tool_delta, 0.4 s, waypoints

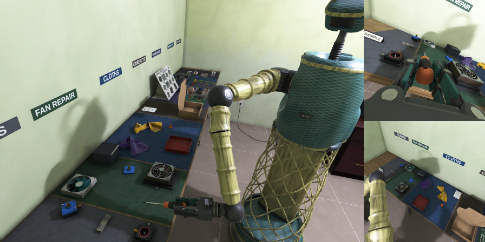R 32 764 615, -95 21 23, 22 -8 97, 30. Base. Camera 858, 3 48 88, 100 -6 0

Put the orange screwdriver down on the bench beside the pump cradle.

R435490516500519511470 B500500500
